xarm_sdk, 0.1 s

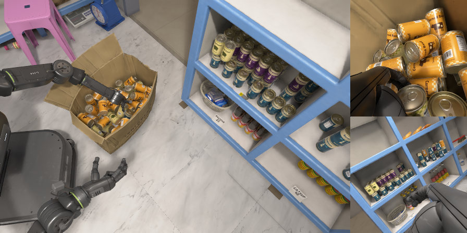R 542 -123 680, 19 92 -34, 98 -21 0, 72, tips 13 -3 105, 20 82 105, 5 81 105, -8 34 55, -18 33 50. L 519 388 136, 1 -26 -97, -6 -97 25, 54, tips 13 -6 104, 20 -72 105, 6 -73 105, -8 -33 55, -18 -33 50. Base. Camera 676 -322 1364, 12 44 -89, 99 -13 7
right.set_servo_cartesian([541.8, -122.9, 679.8, -179.9, -70.1, 77.9])
right.set_gripper_position(759)
right.move_thumb(12.6, -3.3, 104.7)
right.move_index(19.7, 81.5, 105.4)
right.move_middle(4.9, 81.1, 105.4)
right.move_ring(-8.0, 34.2, 55.2)
right.move_little(-17.7, 33.0, 49.8)
left.set_servo_cartesian([519.2, 388.3, 136.5, 165.2, -1.6, -2.9])
left.set_gripper_position(565)
left.move_thumb(12.7, -6.2, 104.4)
left.move_index(19.9, -72.1, 104.9)
left.move_middle(5.6, -72.7, 105.4)
left.move_ring(-8.3, -33.5, 55.4)
left.move_little(-17.6, -33.2, 50.1)
base.move(0.0, 0.0, 0.0)

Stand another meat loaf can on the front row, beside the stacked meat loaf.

right.set_servo_cartesian([541.7, -122.9, 680.1, -179.9, -70.1, 78.0])
right.move_thumb(12.6, -2.8, 104.7)
right.move_index(19.7, 81.1, 105.4)
right.move_middle(4.9, 80.7, 105.4)
right.move_ring(-8.1, 33.6, 54.4)
right.move_little(-17.6, 32.9, 49.9)
left.set_servo_cartesian([519.2, 388.2, 135.7, 165.4, -1.7, -3.0])
left.set_gripper_position(376)
left.move_thumb(12.6, -14.6, 104.4)
left.move_index(20.0, -67.7, 104.9)
left.move_middle(5.6, -68.3, 104.4)
left.move_little(-18.2, -33.3, 49.4)
